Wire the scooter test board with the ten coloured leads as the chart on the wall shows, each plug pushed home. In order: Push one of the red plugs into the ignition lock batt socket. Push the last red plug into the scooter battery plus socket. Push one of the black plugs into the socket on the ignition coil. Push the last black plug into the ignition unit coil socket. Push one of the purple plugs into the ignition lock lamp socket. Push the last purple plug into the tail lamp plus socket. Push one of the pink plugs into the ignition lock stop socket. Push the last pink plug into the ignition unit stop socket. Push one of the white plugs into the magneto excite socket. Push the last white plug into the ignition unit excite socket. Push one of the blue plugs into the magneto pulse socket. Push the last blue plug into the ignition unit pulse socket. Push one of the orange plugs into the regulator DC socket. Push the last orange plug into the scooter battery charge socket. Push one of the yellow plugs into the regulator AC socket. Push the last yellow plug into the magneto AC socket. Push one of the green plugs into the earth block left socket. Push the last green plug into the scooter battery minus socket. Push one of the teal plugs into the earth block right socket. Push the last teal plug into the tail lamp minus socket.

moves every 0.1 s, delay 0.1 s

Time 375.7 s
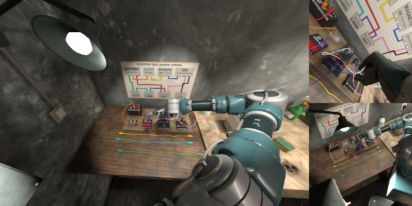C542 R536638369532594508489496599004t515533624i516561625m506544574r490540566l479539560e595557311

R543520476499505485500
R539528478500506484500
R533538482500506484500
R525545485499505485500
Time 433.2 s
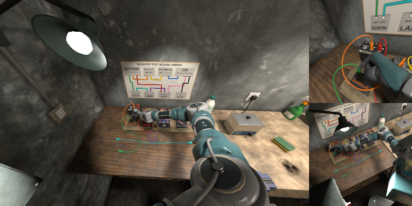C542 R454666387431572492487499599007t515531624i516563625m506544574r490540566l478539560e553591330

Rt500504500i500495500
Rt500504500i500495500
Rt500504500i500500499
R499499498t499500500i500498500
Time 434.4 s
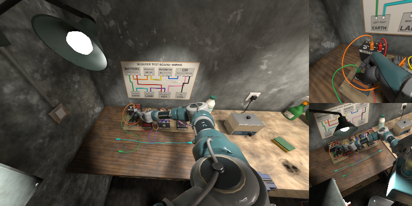C542 R454666386431572492487499599000t515537624i516557625m507544568r490540560l479539554e553591331

R502509497m500500497r500501497l500501498
R502513496
R501516495m500500497
R501518495r500501499l500501499
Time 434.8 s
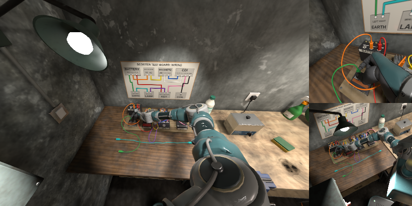C541 R454667387430571492488499599000t517537624i517557625m507544565r490541558l479540552e552593331

hold
R501513495m500501499r499501499l500501499
hold
hold
R500505497499499499500t502530486i506468483r500501500
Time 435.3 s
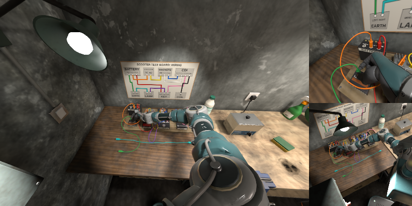C541 R454668387430571492488499599000t517537623i517557625m507545563r490542557l478541551e552594330

R501497498500500500500t500517494i503482492m500499504r500500502l500500503
R506489499t498500499i499499498m500497506r500499506l501498507
R512479499t498495501i498505500m500500506r500499505l500499505
R513463498t499494501i497505500m500500506e518466507
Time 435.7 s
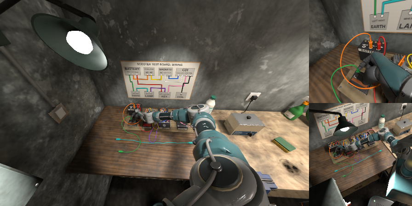C542 R456666386430571492488499599001t515535624i517559625m507543568r490541561l479540556e555593329

R511455496500501500500i498504501m500500502r500500502l500500502e517461508
R505450495500502499500t500498500i499501500m500500502r500500502
R501449491499503499500m500500502r500500502
R497451482499503499500r500500502l501500501
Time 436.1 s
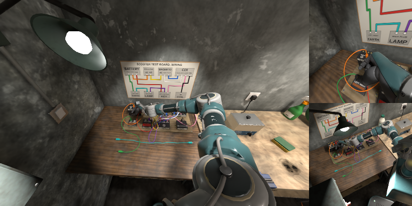C542 R459646386430571494490499600008t515531625i515563626m507543572r490541564l478540558e562578332

R495458471500503499500m499500502
R493472458500502499500r500499501e510489497
R491487450500502499500m500500501r500499501l500499501e505498498
R490504448500503499500e498507500
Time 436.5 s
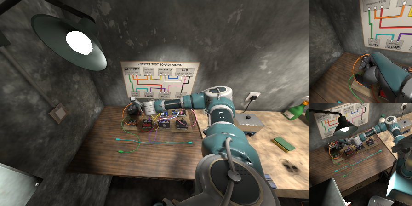C542 R457632372431572496494500600007t515531624i515563625m506543574r490541565l479540559e568570331

R491517450500503499500
R491528454499503500500
R492535459499503500500
R494540464500503499500
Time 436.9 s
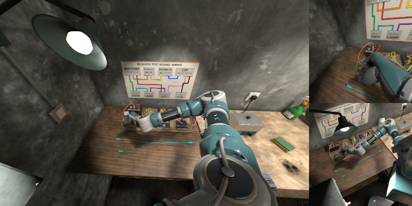C542 R453640353431573499499500600007t515531624i515563625m506543574r490540566l478539560e565575331

R495543466500503499500e481529498
R494543466500503499500e479529497
R493541465500503499500e481535492
R494536465500503499500e486537487
